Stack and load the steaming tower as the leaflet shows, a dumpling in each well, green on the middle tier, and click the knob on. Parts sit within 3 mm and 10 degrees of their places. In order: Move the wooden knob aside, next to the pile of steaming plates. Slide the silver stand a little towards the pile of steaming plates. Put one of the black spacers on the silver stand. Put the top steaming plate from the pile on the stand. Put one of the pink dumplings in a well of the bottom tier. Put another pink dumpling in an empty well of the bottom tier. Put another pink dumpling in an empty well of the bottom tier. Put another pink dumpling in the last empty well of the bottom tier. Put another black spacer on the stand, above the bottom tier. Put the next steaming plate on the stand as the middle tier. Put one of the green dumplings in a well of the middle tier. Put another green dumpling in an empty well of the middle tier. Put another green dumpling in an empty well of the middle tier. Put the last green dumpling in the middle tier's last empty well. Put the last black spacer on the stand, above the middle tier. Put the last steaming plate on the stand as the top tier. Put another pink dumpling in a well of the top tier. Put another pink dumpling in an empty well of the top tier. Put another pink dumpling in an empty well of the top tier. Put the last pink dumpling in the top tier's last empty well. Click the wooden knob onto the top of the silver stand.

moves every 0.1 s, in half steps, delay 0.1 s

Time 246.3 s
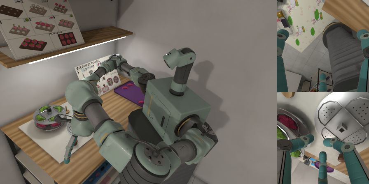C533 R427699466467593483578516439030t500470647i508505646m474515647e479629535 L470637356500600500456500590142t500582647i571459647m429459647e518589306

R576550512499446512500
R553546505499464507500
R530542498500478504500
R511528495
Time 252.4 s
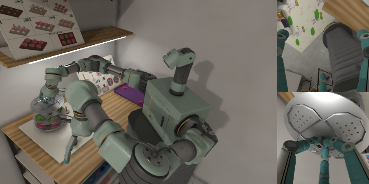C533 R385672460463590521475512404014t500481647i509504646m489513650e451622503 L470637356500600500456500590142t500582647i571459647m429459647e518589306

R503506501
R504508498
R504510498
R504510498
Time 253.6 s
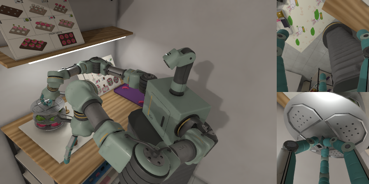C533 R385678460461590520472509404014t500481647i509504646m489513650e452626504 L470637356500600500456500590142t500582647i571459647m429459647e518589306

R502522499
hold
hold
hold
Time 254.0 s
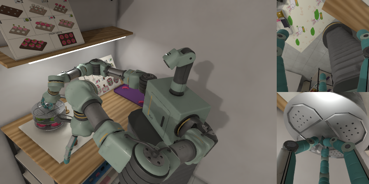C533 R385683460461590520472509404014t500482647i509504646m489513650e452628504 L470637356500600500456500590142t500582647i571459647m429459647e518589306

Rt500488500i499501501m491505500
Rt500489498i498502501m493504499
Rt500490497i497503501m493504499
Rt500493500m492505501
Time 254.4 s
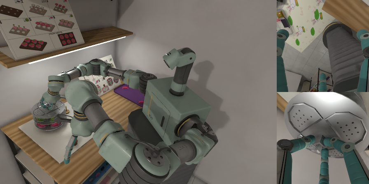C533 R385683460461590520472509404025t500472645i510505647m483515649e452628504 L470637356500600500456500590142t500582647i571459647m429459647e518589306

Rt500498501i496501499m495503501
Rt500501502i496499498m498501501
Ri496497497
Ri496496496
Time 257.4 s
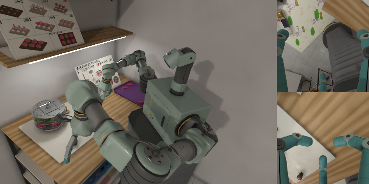C533 R462691508484599506594517471046t500469633i527516633m473516633e519623551 L470637356500600500456500590142t500582647i571459647m429459647e518589306

R642532588503418483500e665452492
R643532585502416486500
R643532585501416488500
R645532584501416488500e627434461
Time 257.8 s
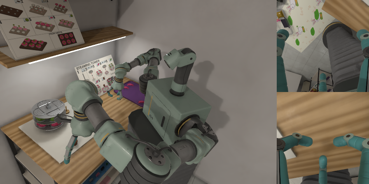C533 R486697522491600502598508518046t500469633i527516633m473516633e547615551 L470637356500600500456500590142t500582647i571459647m429459647e518589306

R644534582500416491500e597418457
R645536580500416491500e551398457
R645540580501416493500e503382463
R642542577502420495500e463390475
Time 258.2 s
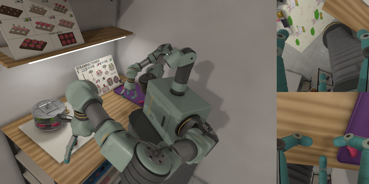C533 R509703535497600499579503561046t500469633i527516633m473516633e565602543 L470637356500600500456500590142t500582647i571459647m429459647e518589306

R636546575503426497500e432416489
R624548567504436498500e418452504
R607550557504446498500e428486515
R580546541502460499500e457514517
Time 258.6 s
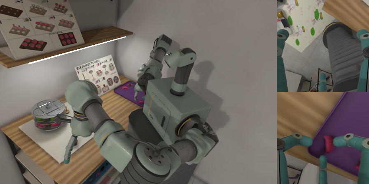C533 R531712546500600499549501587046t500469633i527516633m473516633e557587541 L470637356500600500456500590142t500582647i571459647m429459647e518589306

R551542525502474499500e486530517
R527532512e501530513
Re505518506
hold
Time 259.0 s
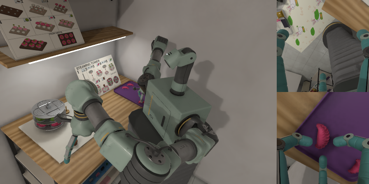C533 R540719551500600500535500593046t500469633i527516633m473516633e552590543 L470637356500600500456500590142t500582647i571459647m429459647e518589306

hold
hold
hold
R503510501
R503524503
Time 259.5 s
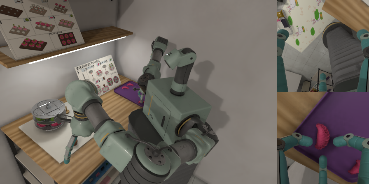C533 R540719551501600500535500594046t500469633i527516633m473516633e553591544 L470637356500600500456500590142t500582647i571459647m429459647e518589306

R503532503
R503530501
R502520499
hold
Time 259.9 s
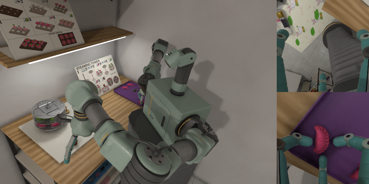C533 R540724551501600500535500594046t500469633i527516633m473516633e555596545 L470637356500600500456500590142t500582647i571459647m429459647e518589306

hold
hold
hold
Rm500499500
R502500499
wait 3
Rt500501500
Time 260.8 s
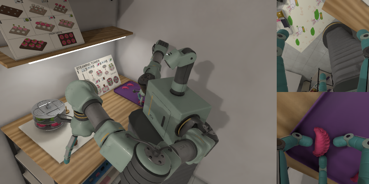C533 R540725551501600500535500594045t500470633i527516632m474515633e555598545 L470637356500600500456500590142t500582647i571459647m429459647e518589306

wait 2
Rt500506500i493496500m507496500
Rt500510500i490494500m510494500
Rt500505500m506497500
Rt500503500i496498500m504498500
Rt500502500i498499500
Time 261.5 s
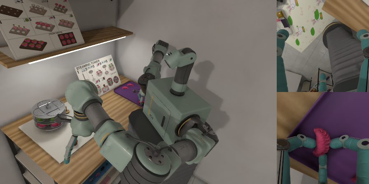C533 R540725551501600500535500594028t500477632i518511632m481511633e555598545 L470637356500600500456500590142t500582647i571459647m429459647e518589306

Rm502499500
Rt500499500
R504500500t500501499i496497498m504497498
R502490499t500502499m504497498
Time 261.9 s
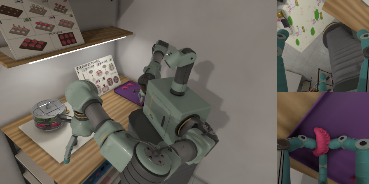C533 R540725551501600500535500594026t500478632i517510632m482510633e555598545 L470637356500600500456500590142t500582647i571459647m429459647e518589306

R501474497m504498498
R487454490501502502500i497498499
R463440477501506502500t500502499m503499499
R432434456498510501500
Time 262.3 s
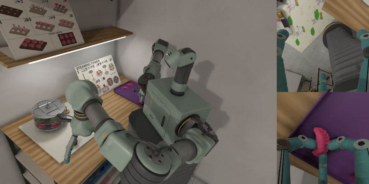C533 R539722551500600500535500594021t500479632i514508631m485509631e555595545 L470637356500600500456500590142t500582647i571459647m429459647e518589306

R403434440498512501500t500502499
R382438428500514500500t500502500i499499500m501499500
R371444422500516500500t500501500
R366448420501518502500m500499500e452506510
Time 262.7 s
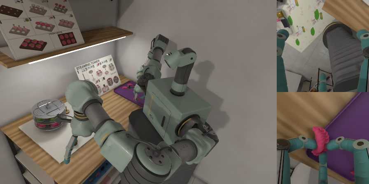C533 R525712543500600500541500591019t500480632i514508631m486508631e551588542 L470637356500600500456500590142t500582647i571459647m429459647e518589306

R365452418501520502500t500501500i499500500e441516515
R364454416502520504500e429526518
R364458416502520504500e415534520
R362460417502520505500i500499500m500500501e403540519
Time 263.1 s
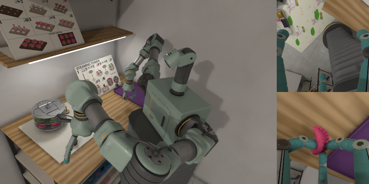C533 R502704530500600500551500586019t500480632i514508632m486508632e542589545 L470637356500600500456500590142t500582647i571459647m429459647e518589306

R362460417503520507500e395548514
R361462415503518507500e387554511
R361462415504518509500e382562505
R361462415504518509500e376570496
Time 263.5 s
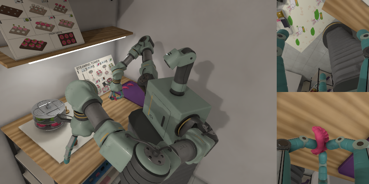C533 R479698517497600503560500580019t500481632i514508632m485508633e526596548 L470637356500600500456500590142t500582647i571459647m429459647e518589306

R361462415503520507500e372578489
R361462415502520505500e368588478
R362462417501520506500e370598468
R362464417500520504500
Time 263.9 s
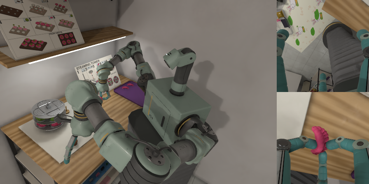C533 R455692504494600505568500573019t500481632i514508632m485508633e506608547 L470637356500600500456500590142t500582647i571459647m429459647e518589306

R362464417499520503500
R360466418497520499500
R359468420497520497500
R360474422494520496500
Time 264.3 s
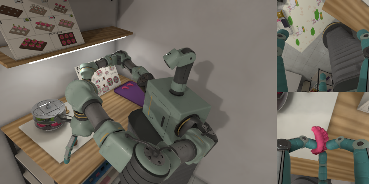C533 R428686489494600505577502564019t500481632i514508632m485508633e479630535 L470637356500600500456500590142t500582647i571459647m429459647e518589306

R363480428493518494500
R376488437495514494500
R392498450495512494500
R418510464e439500418
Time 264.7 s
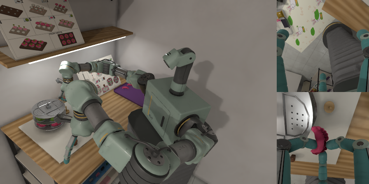C533 R405684478498600501583501555019t500481632i514508632m485508633e461637517 L470637356500600500456500590142t500582647i571459647m429459647e518589306

R449522479497506499500e463502446
R474524492e481502471
hold
hold
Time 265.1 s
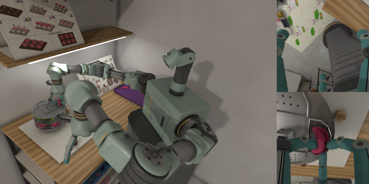C533 R396687474500600500585500553019t500481632i514508632m485508633e457637511 L470637356500600500456500590142t500582647i571459647m429459647e518589306

hold
hold
hold
hold
hold
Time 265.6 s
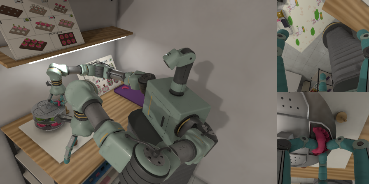C533 R396688474500600500585500553019t500481632i514508632m485508633e457637511 L470637356500600500456500590142t500582647i571459647m429459647e518589306

R504496500
hold
hold
hold
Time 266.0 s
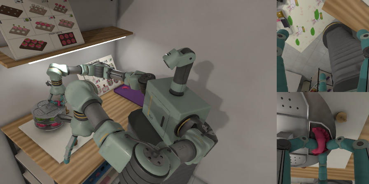C533 R396688475500600500585501553019t500481632i514508632m485508633e457637511 L470637356500600500456500590142t500582647i571459647m429459647e518589306

R504496498t500499500i501501500m500500499
Rt500495501i505503501m495503500
Rt500491500i511506500m490506500
Rt500490500i511507500m489507500
